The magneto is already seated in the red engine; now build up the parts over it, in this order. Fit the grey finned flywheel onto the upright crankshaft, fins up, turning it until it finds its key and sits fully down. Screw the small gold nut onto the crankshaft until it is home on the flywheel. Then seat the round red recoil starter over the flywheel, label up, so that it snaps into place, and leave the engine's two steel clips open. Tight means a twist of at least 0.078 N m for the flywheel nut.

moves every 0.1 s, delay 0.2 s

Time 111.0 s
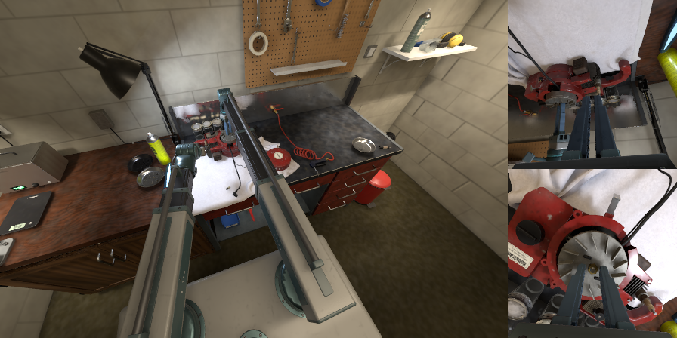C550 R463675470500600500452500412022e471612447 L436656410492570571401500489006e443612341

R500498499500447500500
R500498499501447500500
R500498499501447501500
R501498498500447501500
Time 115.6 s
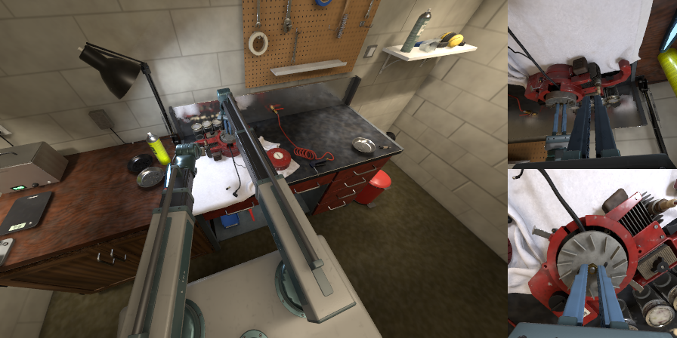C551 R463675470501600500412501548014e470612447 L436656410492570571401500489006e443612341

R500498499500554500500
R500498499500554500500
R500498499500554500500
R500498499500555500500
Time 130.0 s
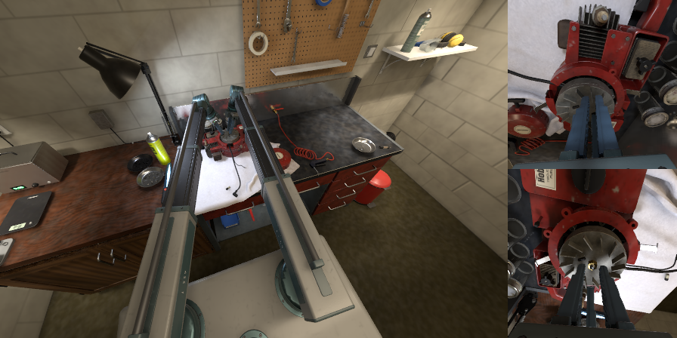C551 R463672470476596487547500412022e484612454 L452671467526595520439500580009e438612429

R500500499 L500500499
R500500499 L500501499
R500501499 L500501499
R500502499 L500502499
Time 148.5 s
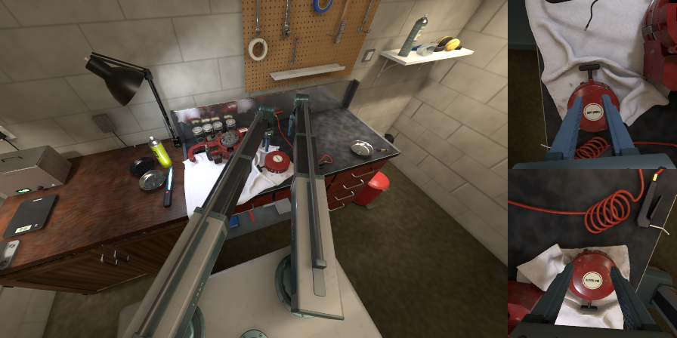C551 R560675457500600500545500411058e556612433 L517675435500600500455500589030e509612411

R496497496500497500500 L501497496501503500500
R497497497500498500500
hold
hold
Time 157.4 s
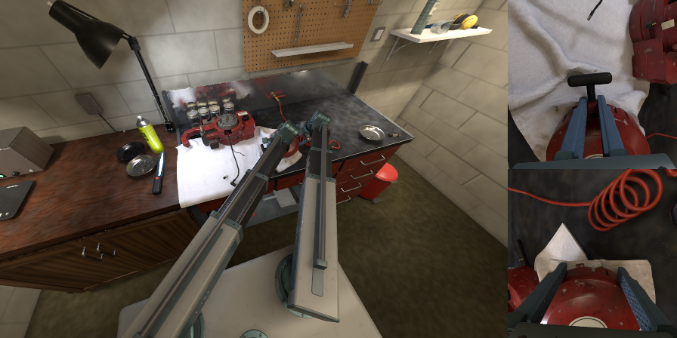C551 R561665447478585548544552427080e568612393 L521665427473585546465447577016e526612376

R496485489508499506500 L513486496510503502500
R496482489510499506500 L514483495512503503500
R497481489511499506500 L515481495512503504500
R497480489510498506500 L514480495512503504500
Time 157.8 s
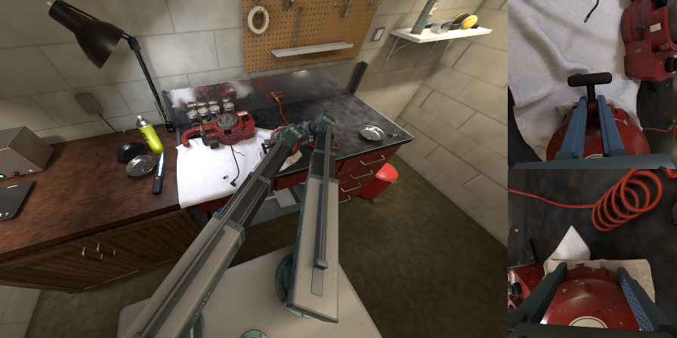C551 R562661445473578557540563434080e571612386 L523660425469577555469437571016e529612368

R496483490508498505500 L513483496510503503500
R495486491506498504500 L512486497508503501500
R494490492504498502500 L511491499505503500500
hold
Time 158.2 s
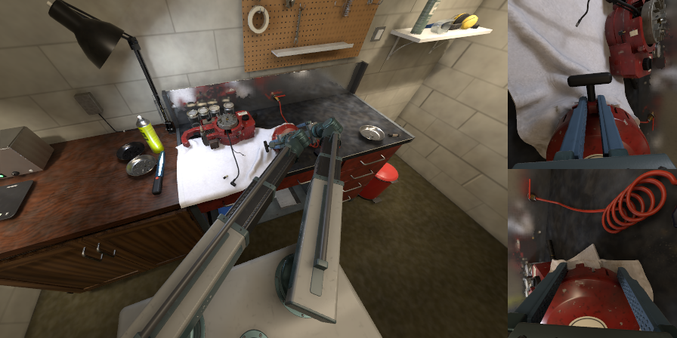C551 R564655443468568566536573442080e575611378 L525655422465568564473427563016e533611361

L509496501
R491497496
hold
R491497495
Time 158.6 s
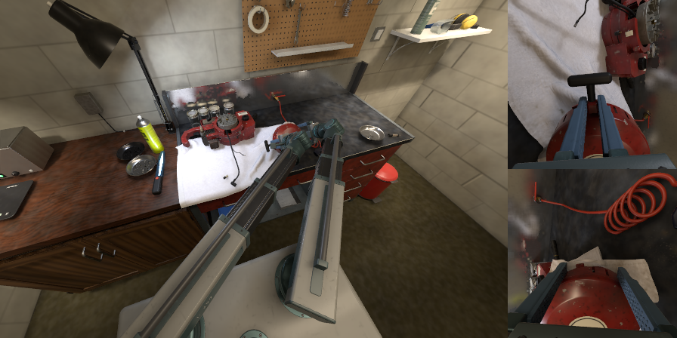C551 R564654442468567567536574443080e575612378 L525654422464567565474426562016e533612360

hold
hold
hold
hold
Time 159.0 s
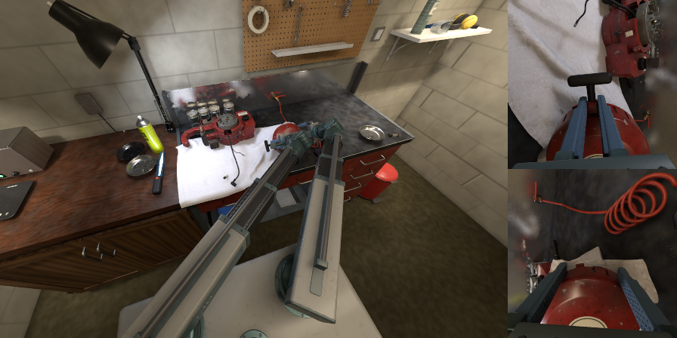C551 R564654443468567567536574443080e575612378 L525654422464567565474426562016e533612361

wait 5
R494497493 L511497499
R496497490 L513497497
R498497488 L515497495
R499497487 L515497494
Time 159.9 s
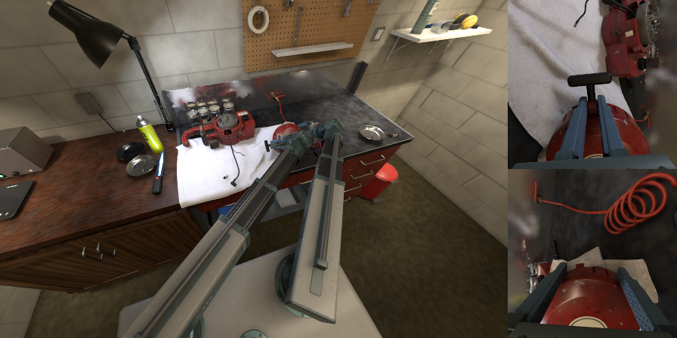C551 R565654442468567567536574443080e576611377 L526654422464567565473426562016e534611360

R498497488 L515497494
R497497489 L513497496
L511497499
hold
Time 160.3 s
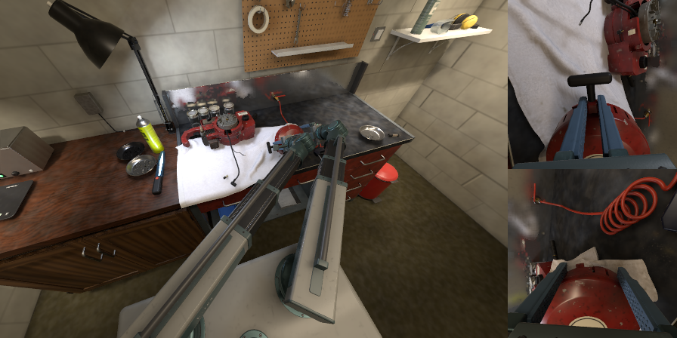C550 R568654439468567567536574443080e578612374 L528654419464567565474426562016e536612357

hold
hold
hold
hold
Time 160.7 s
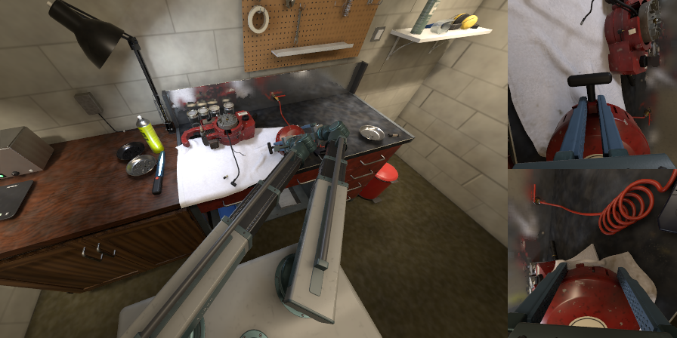C551 R568654439468567567536574443080e578612374 L529654418464567565474426562016e536612357

hold
hold
hold
hold
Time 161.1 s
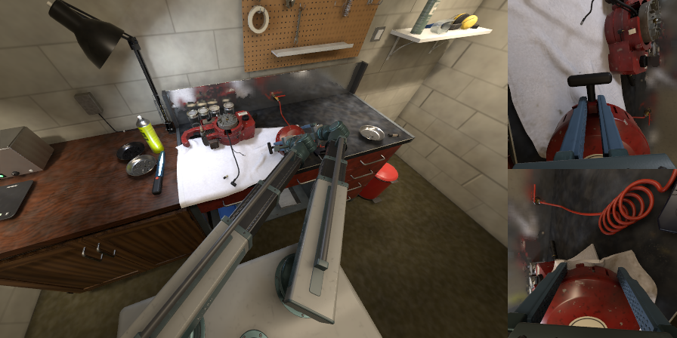C550 R568654439468567567536574443080e578612374 L529654418464567565474426562016e536612357

hold
hold
hold
hold
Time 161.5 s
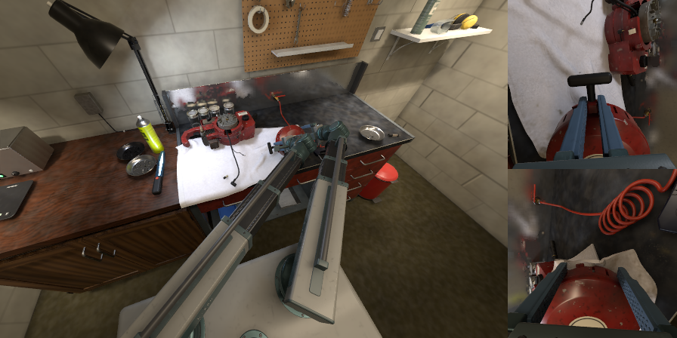C550 R568654439468567567536574443080e578612374 L529654418464567565474426562016e536612357

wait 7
R493497492 L510497498
R495497488 L512497495
R497497485 L513497492
R497497484 L514498491
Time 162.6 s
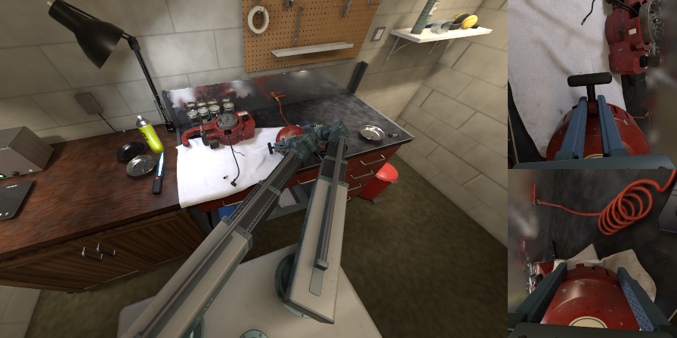C551 R569654437468567567536574443080e579611373 L529654417464567565474426561016e537611356

R497497485 L513498492
R496497488 L512498494
R494497491
L509497501
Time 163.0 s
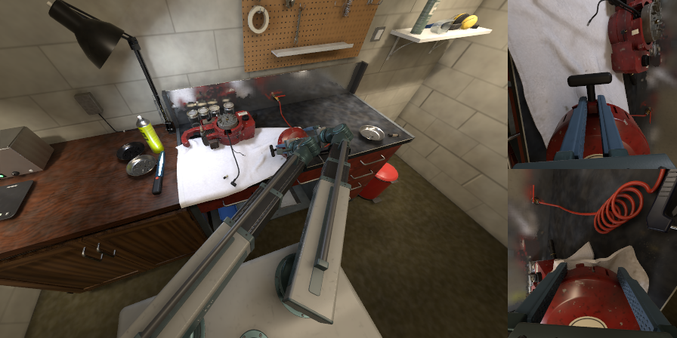C550 R571654433468567567536574443080e580611369 L531654413464567565474426562016e538611352

hold
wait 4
R493497493 L509497500
R493497491 L510497498
R494497489 L510497496
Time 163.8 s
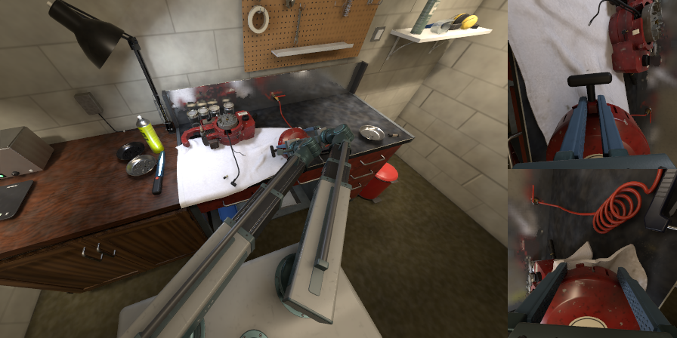C551 R571654433468567567536574443080e581612369 L532654412464567565474426562016e539612352

R494497488 L511497495
R494497489 L510497496
R494497490 L510497497
R493497492
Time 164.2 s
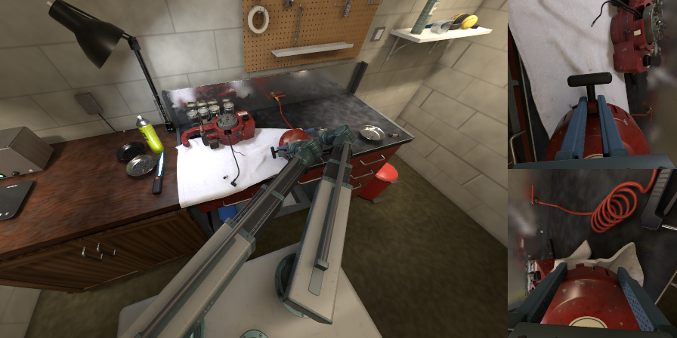C551 R572654431468567567536574443080e581611367 L532654410464567565473426562016e539611350

hold
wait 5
R494497493 L511497500
R496497492 L513497499
R498497491 L515497499
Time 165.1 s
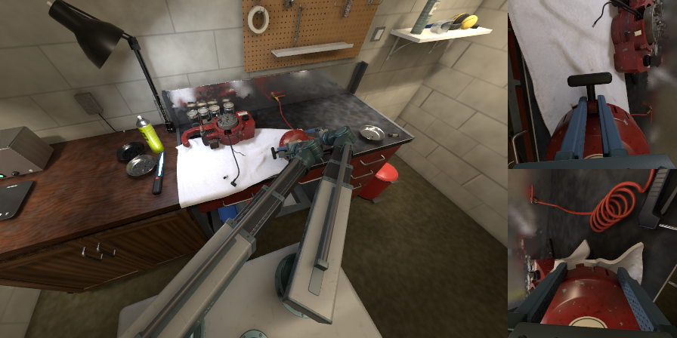C551 R572654430468567567536574443080e581612366 L533654409464567565473426562016e540612349

R499497491 L515497499
R498497492 L515497499
R497496492 L513497499
L511497500
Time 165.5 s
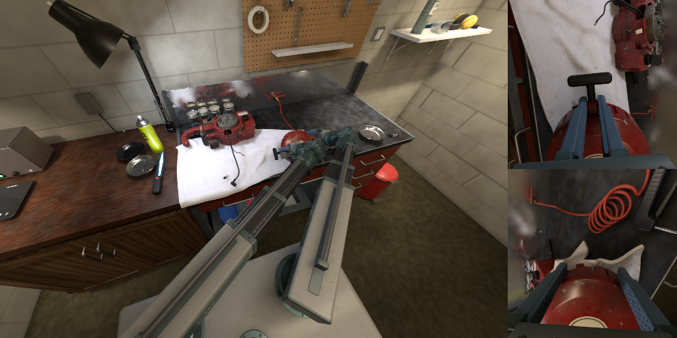C551 R574654429468567567536574443080e583611365 L535654408464567565473426562016e541611348

hold
R492498495
hold
hold
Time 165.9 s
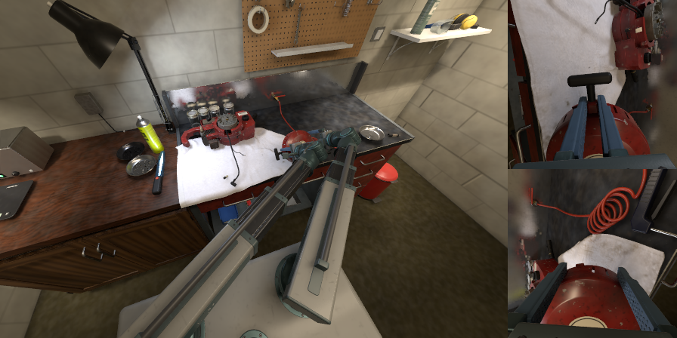C550 R576654428468567567536574443080e584612364 L536654408464567565474426562016e542612348

hold
R492496495 L508496502
R492491495e497494498 L508491502e504494501
R492485495e497487498 L508485502e504487501
R492478495e497482498 L508478502e504482500
R491472495e497479497 L508473502e504479499
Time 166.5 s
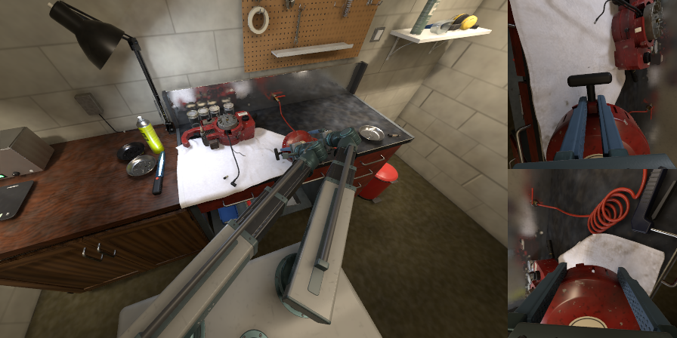C550 R576654428468567567536574443080e584611364 L536654408464567565474426562016e542611347

R491468495e498478495 L508468502e505478498
R492471495e498478496 L508471502e505478499
R492473495e497478498 L509473502e504478500
R492473495e497478498 L508473502e504478500
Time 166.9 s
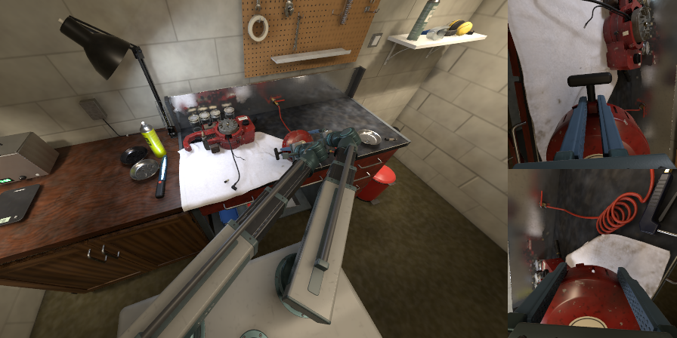C550 R576653428467566568535575444080e584610364 L536653408464565566474424560016e543610347

R491472495e497478497 L508472502e504478500
R491472495e497479497 L508472502e504479500
R491474495e497479498 L508474502e504479500
R491473495e497478498 L508473502e504478500
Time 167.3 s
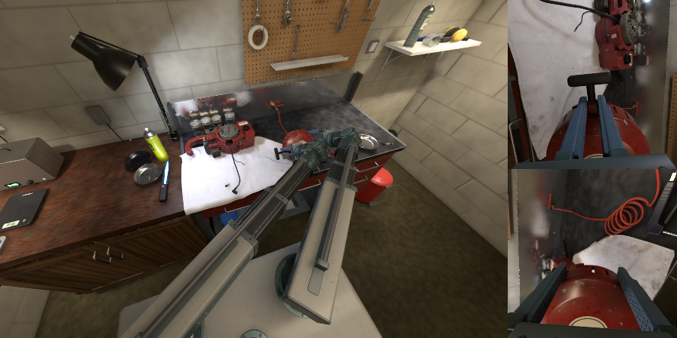C550 R576653428467566568535575444080e584612364 L536653408464565566474424560016e543612347

R491473495e497478498 L508473502e504478500
R492476495e496478499 L508477501e503478502
R492483495e496482500 L508483501e503482503
R491491495e496491500 L508491502e503491502
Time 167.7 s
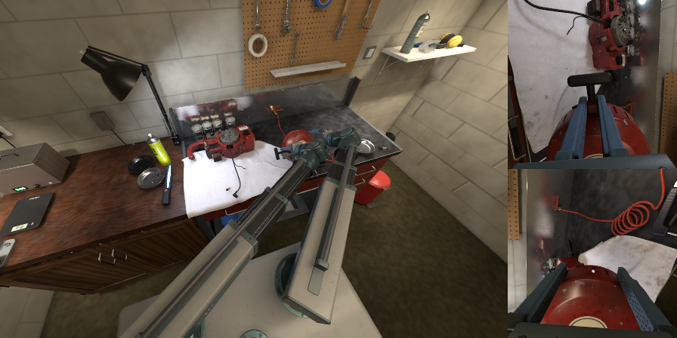C550 R576653428467566568535575444080e584612364 L536653408464565566474425560016e542612347

hold
hold
R484501499498498500500 L500501506500502498500
R474504504496498499500 L491504511498502497500
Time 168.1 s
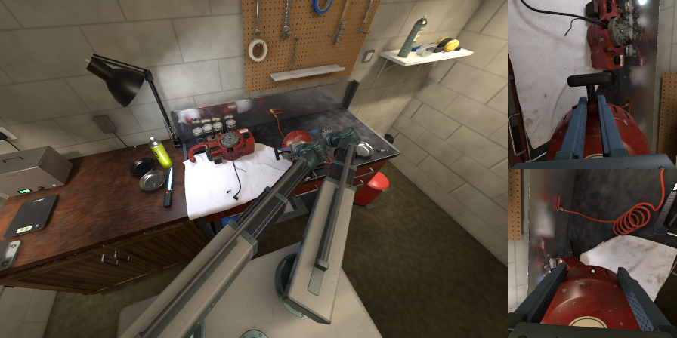C550 R576654428468567567536574443080e584612364 L536654408464567565474426562016e542612348

R464508510494498498500 L481508516495502496500
R458512514492498496500 L475512519493501495500
R453515517489498495500 L470515522490501493500
R450517518487497495500 L468517524489501492500
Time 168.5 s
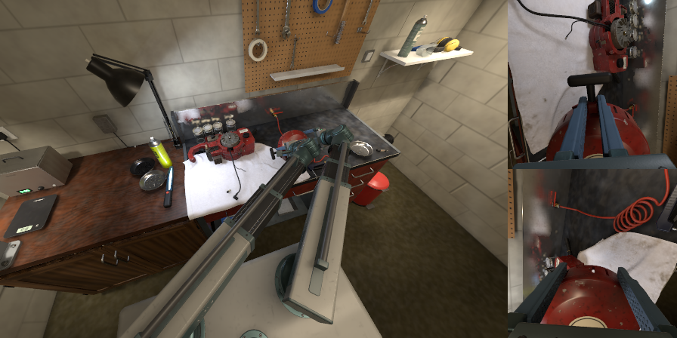C550 R569656432469571563538570440080e578612370 L530656411466571562472430565016e536612352

R449517518486497495500 L467517524488501492500
R449516518485498494500 L466517524487501492500
R449515518485498493500 L466516524486500491500
R449514518485498493500 L466514524486500491500
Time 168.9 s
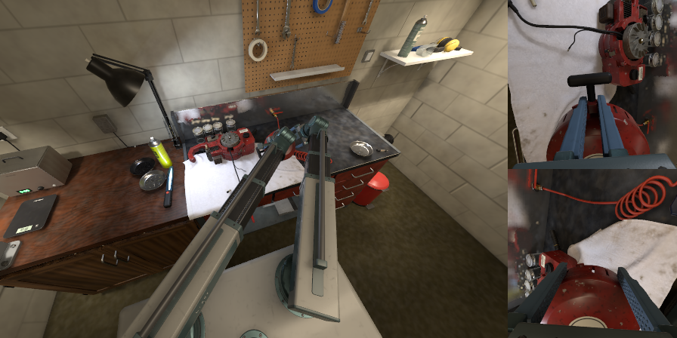C551 R552664441475584549545555429080e561612386 L513664420473583548465445576016e518612368

R449511518485499494500 L466512524486500491500
R449509517485499494500 L466509524486500491500
R449507518485499494500 L466507524487500491500
R448504518486499494500 L466505524487500492500
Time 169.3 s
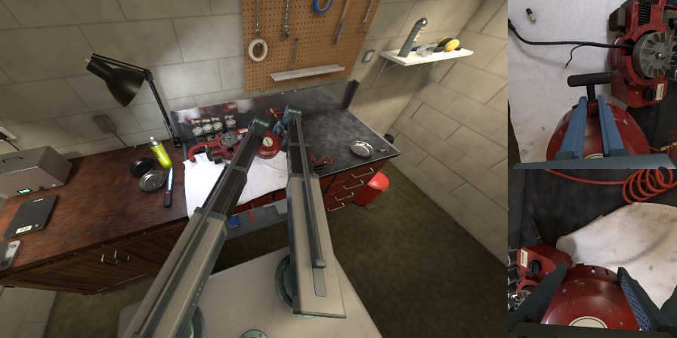C551 R532672452487595527551530420080e536611413 L493672431484595526457470585016e493611393

R448502518487499495500 L466503525489500492500
R448500518488499496500 L466501524490499493500
R448498518491499497500 L466499524493499494500
R448497518494499498500 L466498524495499496500
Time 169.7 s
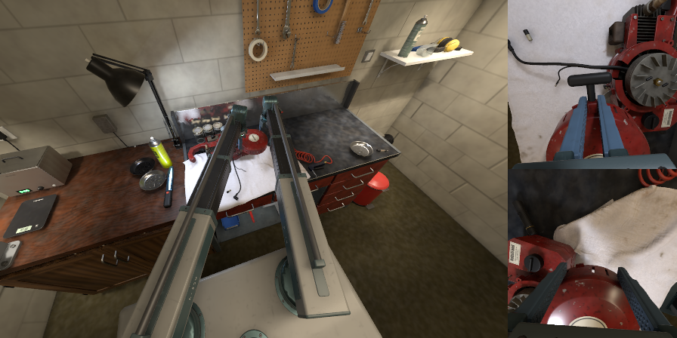C551 R514675462497600508554508417080e515612435 L475674440495600507454492588016e473612413

R449497518 L466497524498500497500
R449497517498499501500 L467497524500500498500
R452497516 L470497522
R456497514 L474497520
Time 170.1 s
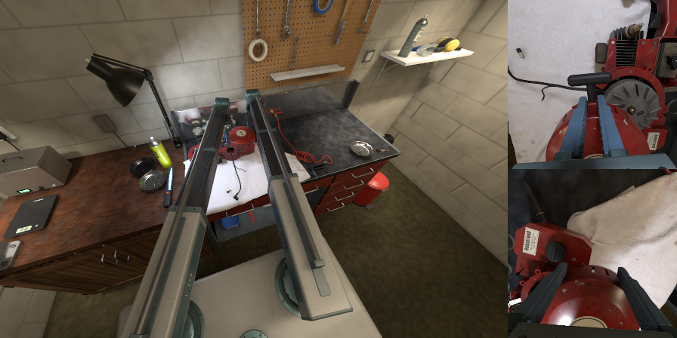C551 R498675471501600501556500417080e501612446 L459675448498600500453500588016e459612423

R465497509 L483497516502500499500
R474497503500500502500 L491497511
R483497498500500502500 L500497507
hold
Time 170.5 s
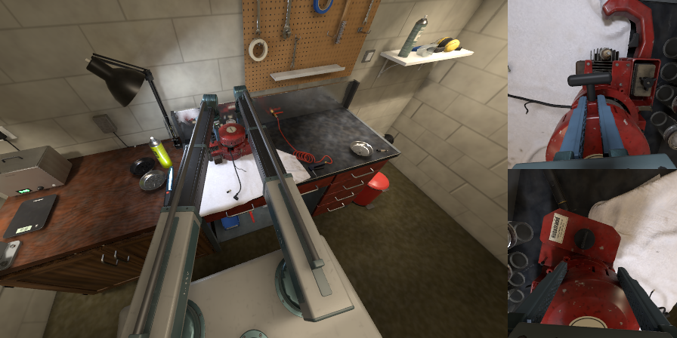C551 R483675479501600501557500418080e487612455 L444675456498600499452500588016e446612431

hold
hold
R489496496500500502500 L506497505
R488496498501500502500 L505497507502500499500
hold
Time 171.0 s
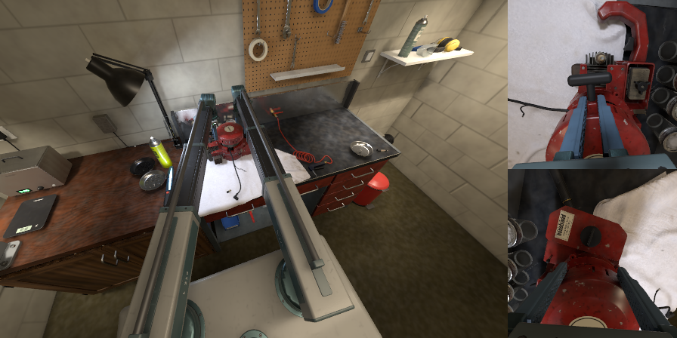C551 R481675480501600501556501417080e486611455 L443675457498600500452499588016e445611432

R490497495
L508497503
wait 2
R491502494e494505498 L508502502e503505503
R491510494e494513498 L508510502e503513503
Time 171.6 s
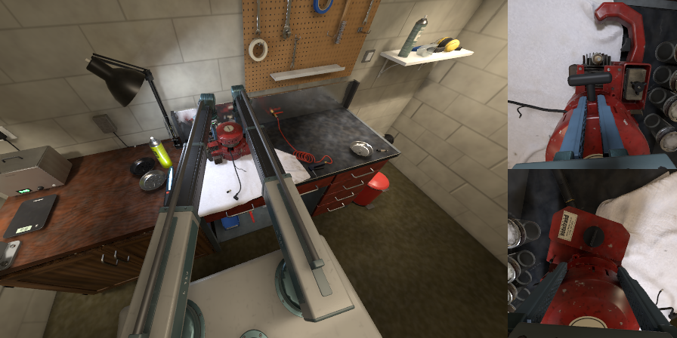C551 R480675481500600502556502417080e486611455 L442675458497600501452498588016e445611432

R491516494e494519499 L508517503e504519503
R491517495e494520499 L508517503e504520503
R491511494e494514499 L509511503e504514503
L509502502
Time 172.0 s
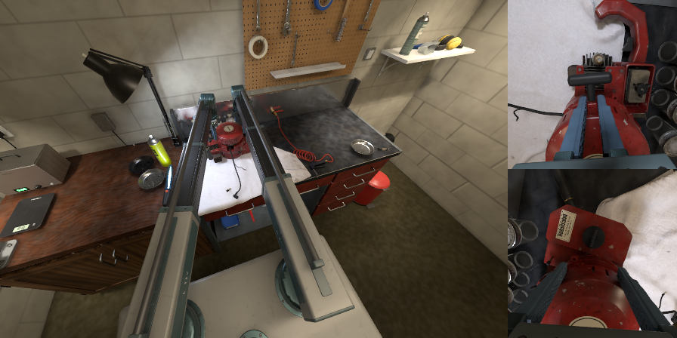C551 R480675481500600502556502417080e485611455 L442675458497600501452498588016e445611432

L509497502
R491496494
hold
hold
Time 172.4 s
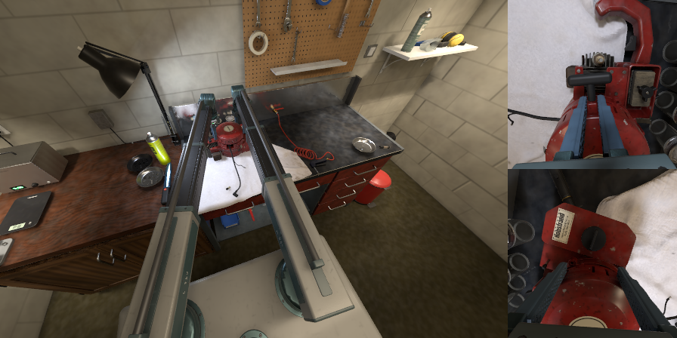C551 R480675481500600502556502417080e485612455 L442675458497600501452498588016e445612432

hold
R491497494
R491498494 L508498502
R491500494 L508500503
R491501494 L508501503
R491501494 L509501503
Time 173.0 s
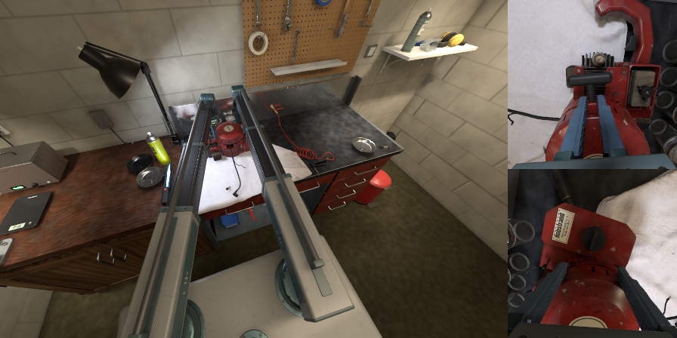C551 R480675481500600502556502417080e485612455 L442675458497600501452498588016e445612432

R491501494 L509501502
R491501494 L509501502
R500496499500500500500e499499502 L500496499500500500500e500499502
hold
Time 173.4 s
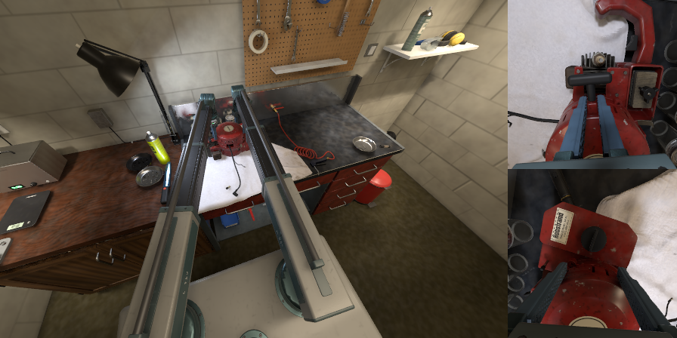C551 R480675481500600502556502417080e485612455 L442675458498600501452498588016e444612432

hold
hold
hold
R505497500
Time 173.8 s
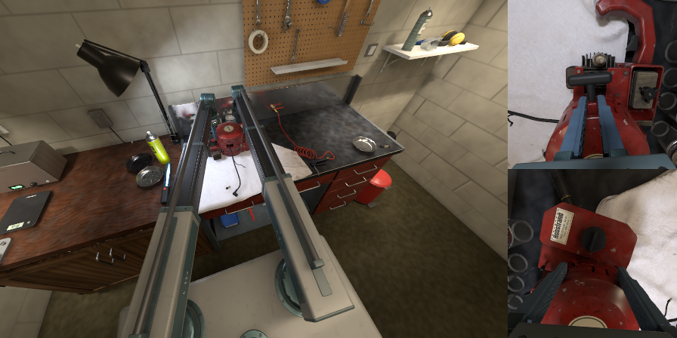C551 R480675481501600502556502417080e485612455 L442675458497600500452499588016e445612433

R511497501
R515497501 L501497497501496500500
R515497500 L503497494501492500500
R509497499 L505497491501489499500
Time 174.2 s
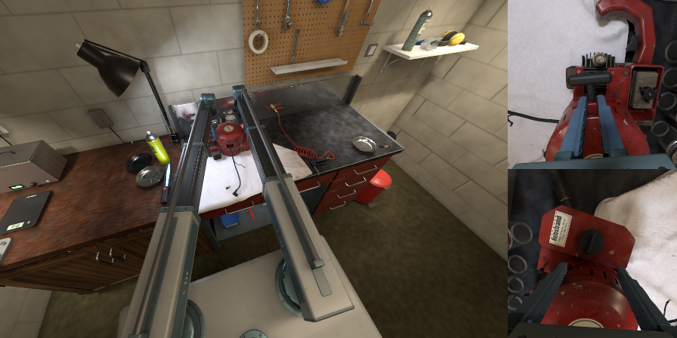C551 R483675481500600502556502417080e488611456 L442675458497600500452499588016e445611433

R503497498 L507497490501486499500
L508497489501483499500
L509497488501482499500
L510497489500482499500
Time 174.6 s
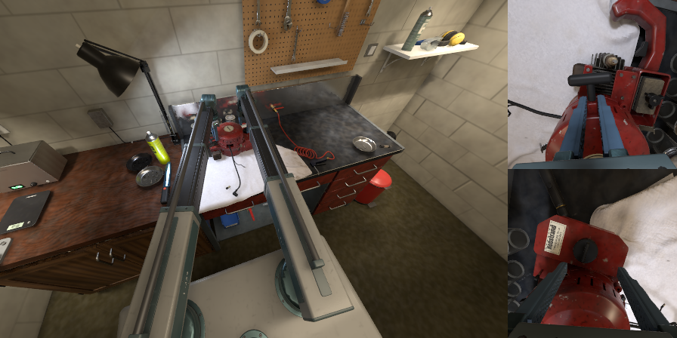C551 R487675482500600502556501417080e491611456 L445675455497600500436499577016e447611429

L512497490500482499500
L513496491501482499500
L514496490501482499500
L515495490500480500500
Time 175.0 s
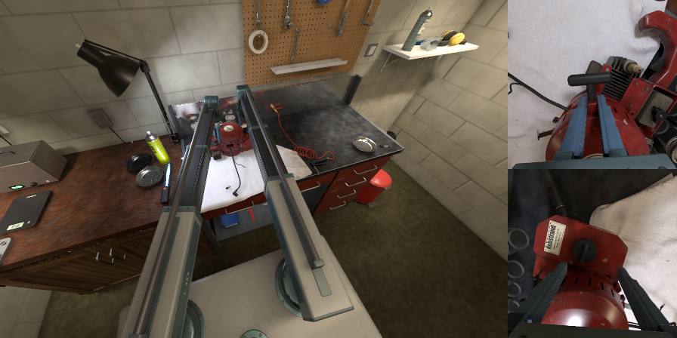C551 R487675482500600502556501417080e491612456 L449675451498600499418499557016e451612425

L515495491500480500500
R500496499 L515495493500480500500
L516495494501479500500
L517496495501479500500
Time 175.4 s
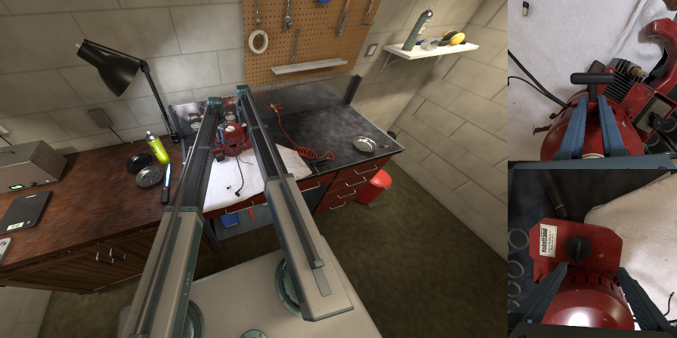C551 R487675481500600502556501417080e491611456 L455675447499600498406499534018e456611423

R500497498 L517496496501479500500
L517496498501480500500
L517496500501480500500
L517496501501479500500
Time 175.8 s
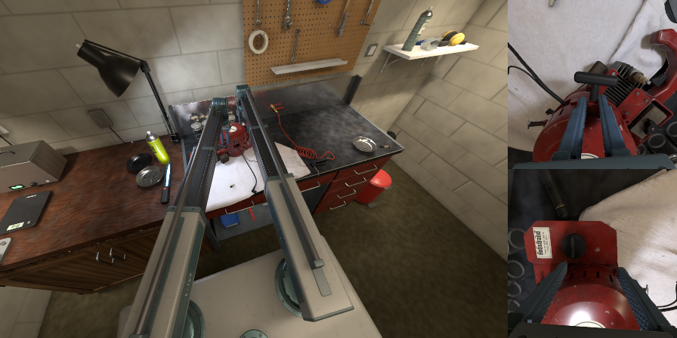C551 R487675482500600502556501417080e491612456 L460675446499600498400500510019e460612422

L517497502501479500500
L517497504501481500500
L516497505501482500500
L513497506500484500500
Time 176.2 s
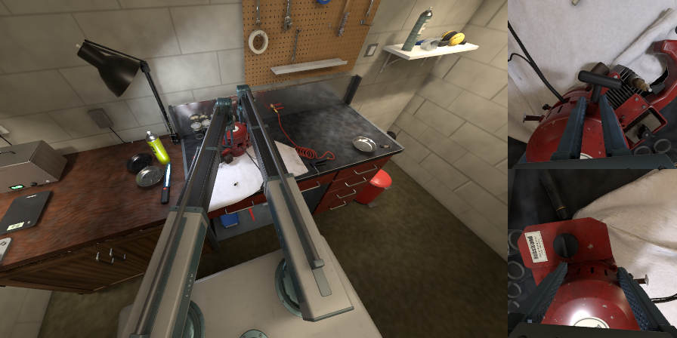C551 R488675483501600502557501418079e492612457 L467675446500600498402499481020e466612422

L510497506500488500500
R494498494 L507497504
hold
hold
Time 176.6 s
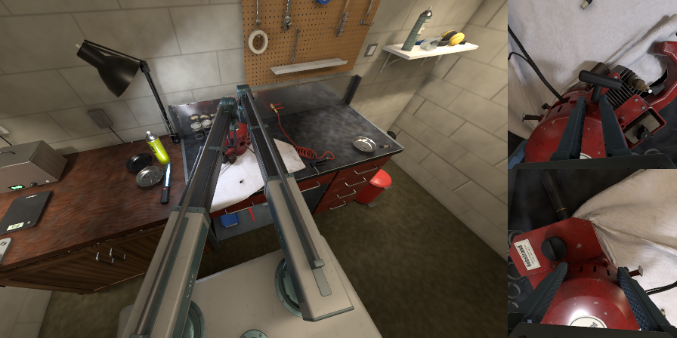C551 R488675483501600503557502418080e491612457 L470675447500600498406499467020e468612423

hold
hold
hold
hold
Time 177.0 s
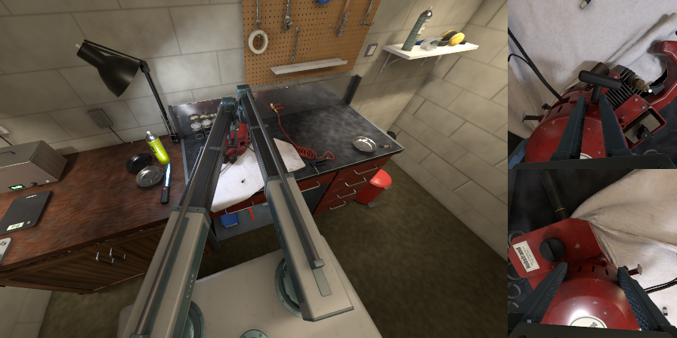C551 R488675483501600503557502418080e492612457 L470675447500600498406499466020e468612423

L502496503500500500500
L501496503500504500500
L500496502500509500500
L499496502500514500500
L498496502501517500500
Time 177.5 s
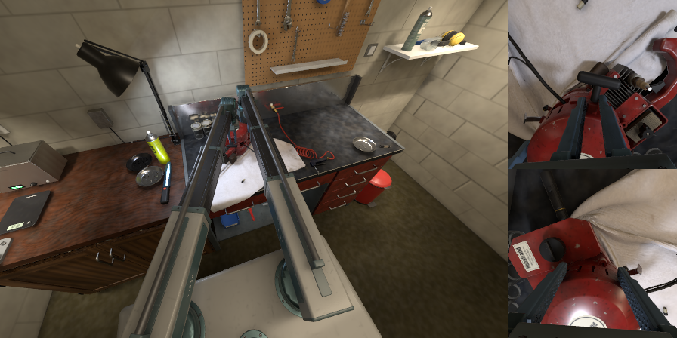C551 R488675483501600503557502418080e492612456 L470675447500600498404500473019e468612423

L497496503501519501500
L497497503501520501500
L495496502501519501500
L490496501501517501500
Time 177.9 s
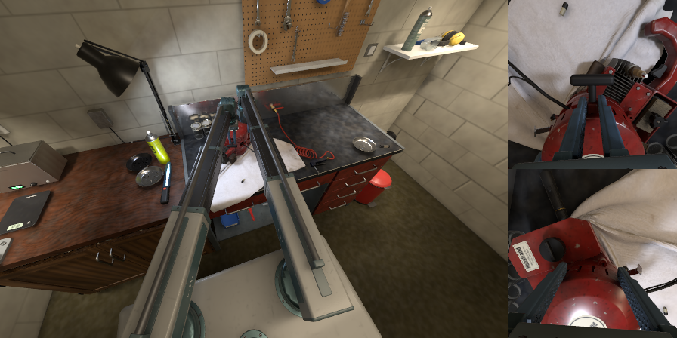C551 R488675483501600503557502418080e491612456 L470675447500600498400500497016e467612423

L486496500501517501500
L483496500500517502500
L483496499500517502500
L482496499500516501500
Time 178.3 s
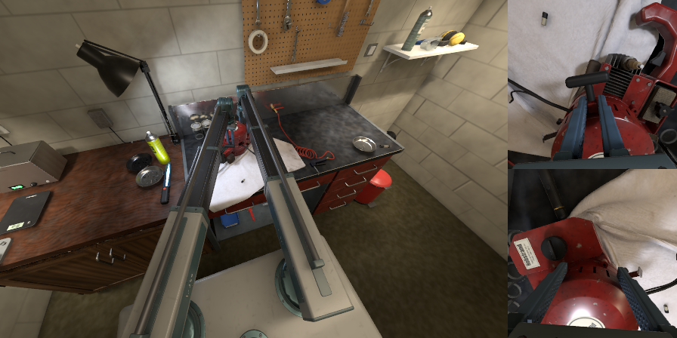C551 R487675482501600502556502417080e491612456 L466675447500600498402501519017e465612423

L482496499500516501500
L483496499500514501500
R499497499 L485496499500513501500
L488496499500510501500
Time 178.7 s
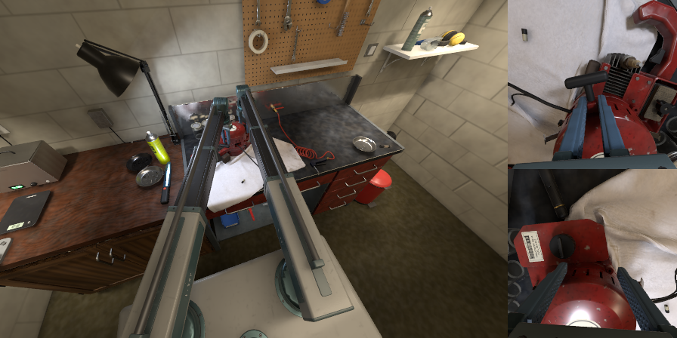C551 R487675482500600502556501417080e491612456 L460675447500600498408501538017e460612423

L491496499501508501500
R500497498
hold
hold
